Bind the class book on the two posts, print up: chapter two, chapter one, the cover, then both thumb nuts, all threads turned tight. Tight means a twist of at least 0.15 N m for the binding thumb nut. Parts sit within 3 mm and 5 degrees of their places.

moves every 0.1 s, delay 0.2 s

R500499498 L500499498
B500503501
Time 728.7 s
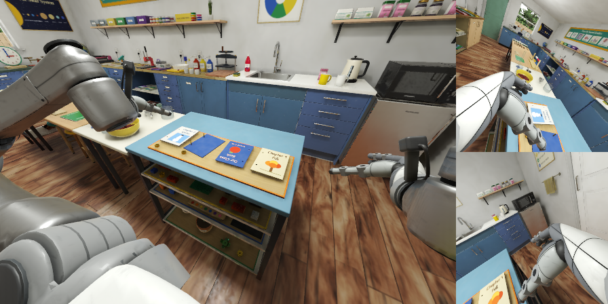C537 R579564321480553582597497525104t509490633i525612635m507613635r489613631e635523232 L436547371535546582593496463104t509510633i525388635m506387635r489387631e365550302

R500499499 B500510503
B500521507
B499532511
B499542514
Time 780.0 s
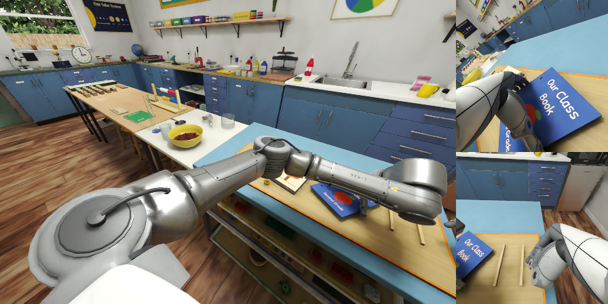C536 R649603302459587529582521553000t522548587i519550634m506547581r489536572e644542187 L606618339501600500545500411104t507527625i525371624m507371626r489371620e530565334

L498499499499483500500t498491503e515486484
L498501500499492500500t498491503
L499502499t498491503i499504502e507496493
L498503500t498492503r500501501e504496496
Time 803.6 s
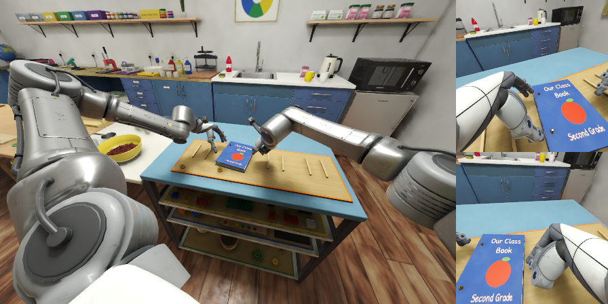C537 R530606388458588522564511576000t522548587i519550634m506547581r489536572e587549286 L489606405545589487473499404078t511495634i525399636m507403635r489457572e395526336

R506496489510485492500 L501496483500483506500t502489500i500510500m500511500
R505496489510485492500 L501497483499484507500t502490500i500510500m500511500
R505496489509485492500 L502498482498484507500t501491500i500510500m500510500
R505496489509486492500 L502498482498483507500t501493500i500511500m500505500e513500512
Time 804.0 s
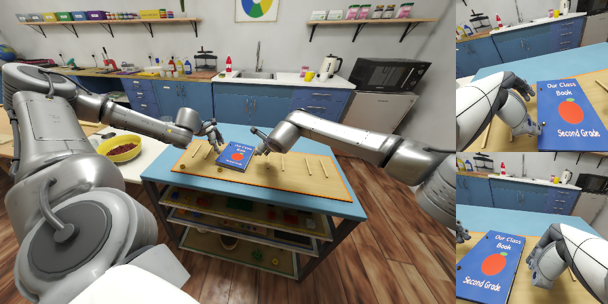C537 R532605385464590526546493588000t522548587i519550634m506547581r489536572e596547282 L489605399539592497498498400052t513482634i525412635m507417635r489457572e395526336

R505497489509486492500 L502499483498483507500t500498500i500505500m500503500e515499514
R505497489510485492500 L501500483498484507500t500498500i500505500
R505496489510485492500 L502499483498484507500t500497499m500503499r500500499
R506496489509486492500 L502499483497483507500t501488497i500507498m500507498r500500497
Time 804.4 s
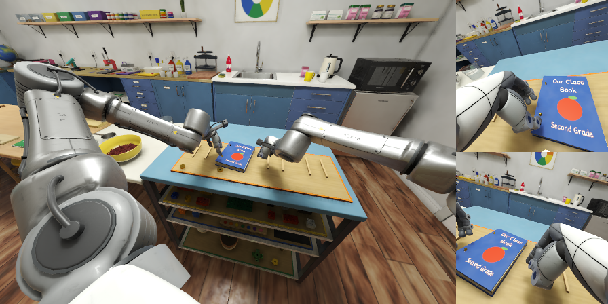C537 R534604381469590531525476594000t522548587i519550634m506547581r489536572e603545278 L489605393530595503523496403036t514475634i525423636m507424635r489457572e400525341

R506496489509486492500 L502499483497483507500t500501500i500501500m500500501r501500500
R505497489510485492500 L501500483497483507500t499503501i500498500m500497501r500500501
R505497489510485492500 L501501483496484507500
R506497489509486492500 L502500483496484507500e532490515
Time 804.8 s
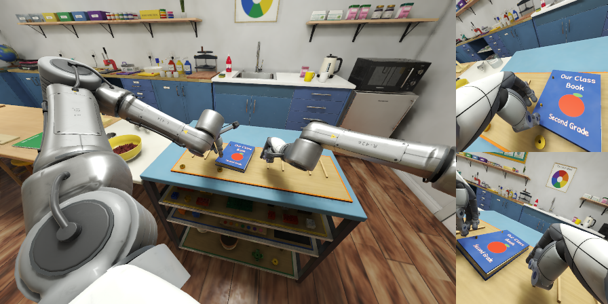C537 R537602377473588538501461592000t522548587i519550634m506547581r489536572e609544273 L489605386520598507546497411027t515471633i525427635m507427635r490457570e409523347

R505497489509486492500 L502500483496483507500e533489514
R505496490509486492500 L501500484496483507500e532490512
R505497490508487493500 L501501484496483506500
R504497492506490494500 L501501485496484506500
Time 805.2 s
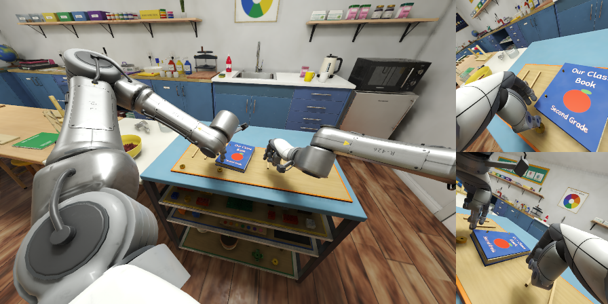C537 R539601374475586544480451585000t522548587i519550634m506547581r489536572e613543270 L489605381511599506564498423033t515474634i525425635m507424635r489456571e418520351

R502498494504493496500 L501501486495485505500
R501498496503496498500 L501501488496489504500
L501500492497493503500
L501500495498496502500
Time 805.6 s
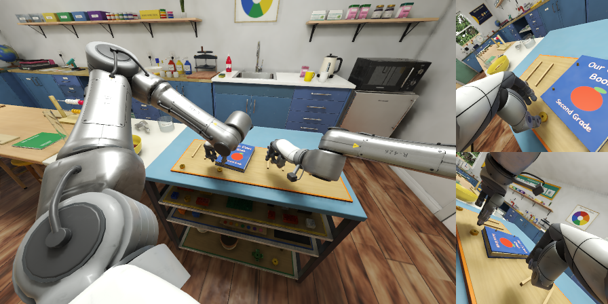C537 R540600371475584548462446575000t522548587i519550634m506547581r489536572e615540267 L488606374502600502582500442033t515474634i525424635m507424635r489456571e430517355

hold
hold
hold
hold
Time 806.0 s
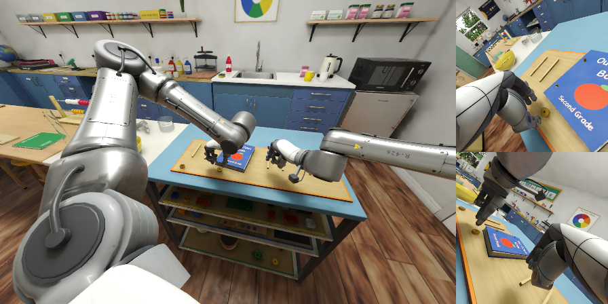C537 R540600371475584549462445574000t522548587i519550634m506547581r489536572e615540267 L488606373500600500584500446033t515474634i525424635m507424635r489456571e432516355

hold
L500498499
L500498500
hold
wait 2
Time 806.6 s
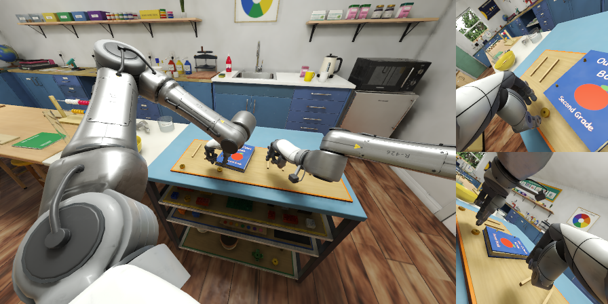C537 R540600371475584549462445574000t522548587i519550634m506547581r489536572e615540267 L489606373500600500584500446033t515474634i525424635m507424635r489456571e432516355

L501504500
L502510501
L503517502
L503521502
L501519501
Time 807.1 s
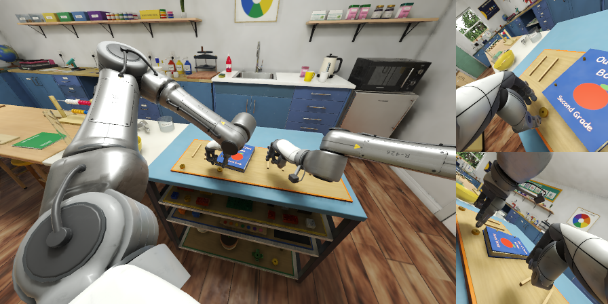C537 R541600371475584549462445574000t522548587i519550634m506547581r489536572e615540267 L489609374500600500584500446033t515474634i525424635m507424635r489456571e434519357

L500513500501500499500
R500499498 L500506499
hold
L500499498
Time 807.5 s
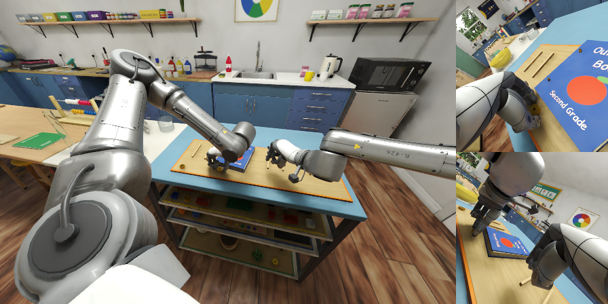C537 R540600371475584549462445575000t522548587i519550634m506547581r489536572e615540267 L490617375500600500584500446033t515474634i525424635m507424635r489456571e436522358

hold
Lt500499500m500502500
Lt501495500i500504500m500505500
Lt501492500i500507500m500508500
Lt501496500i500509500m500505500
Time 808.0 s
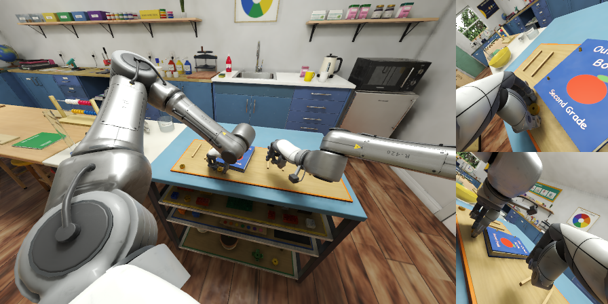C537 R541600371475584549462445574000t522548587i519550634m506547581r489536572e615540267 L490617374500600500584500446030t515472634i525425635m507427635r489456571e436522359

Lt500497500i500504500m500505500
Lt500500501i500504500
Lt501487496i499505498m500506497r500500499
Lt503471489i498512496m499513494r500500497
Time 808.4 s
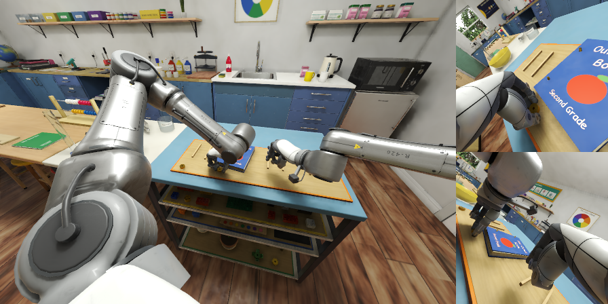C537 R541600371475584549462445574000t522548587i519550634m506547581r489536572e615540267 L490617375500600500584500446020t515468634i525432635m507433636r489456571e435522359

R499499499 L500498499t504464484i498515494m499516492
R496500504 L500493499500502500500t503468486m499515493r500500497e502495499
R491502510 L500487499500504500500t503469486i497517493m499517492r500500497
R482506519 L500477499500507500500t503470487i497517494m499517493r500500497
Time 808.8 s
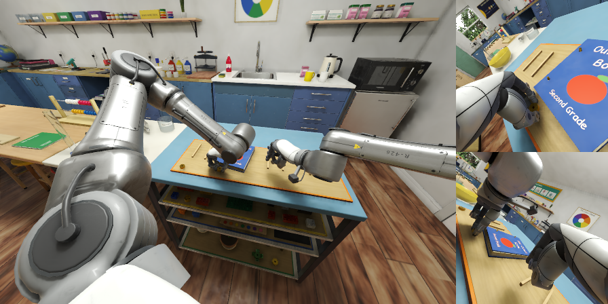C537 R540600371475584549462445575000t522548587i519550634m506547581r489536572e615540267 L489617375500600500584500446015t516464633i526433635m507433635r489456568e435522358

R474509529500501500500 L501471502500511500500t502472488i497516494m500515493r500500497
R468509536 L503475514500514500500t502474490i498514495m500514494r500499497
R466510538 L506483529500516500500t502476491i498513496m500513494r500499497
R472515531 L509492541500517500500t501478492i498512496m499512495r500499497
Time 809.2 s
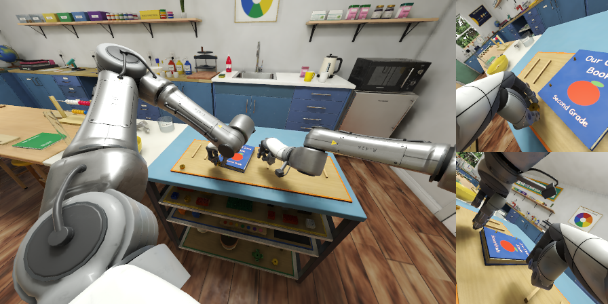C537 R532604382475584548462446575000t522548587i519550634m506547581r489536572e606541275 L490608376500600500576500436015t516464633i526433635m507434635r489456565e431518356

R481517522501501500500 L511497547501518500500t501480493i498511497m499511496r500499498e501503501
R492517510 L512499549501518500500t501481494i498510497m499510496
R498514502 L512499548501518500500t501482494i498509497r500498499
R501511498 L510500544501516500500t501483495m500509496
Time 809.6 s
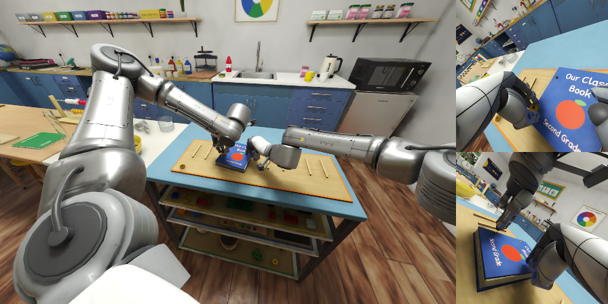C537 R522611394475584548463446575000t522548587i519550634m506547581r489536572e588546286 L495605396500600499555499417015t516465634i526434635m507434635r489455561e429518355

R500510498 L508499539502514499500t501484495i498508497
R500510499 L506500528502511499500t501483494
L504501518501507499500t501482494
L502501509t501481493i498509497m499509496
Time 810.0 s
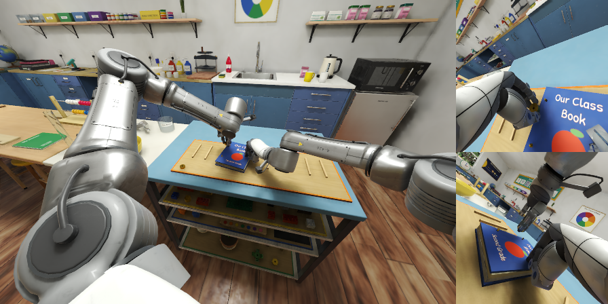C536 R522613394475583549463445575000t522548587i518552635m506547581r489536572e588550286 L498605413499600500537500407016t516466634i526434635m507434635r489453560e430521357

Lt501478492i498511496m499511495
Lt501478492
Lt501476491i498512496m500512495
Lt502476491
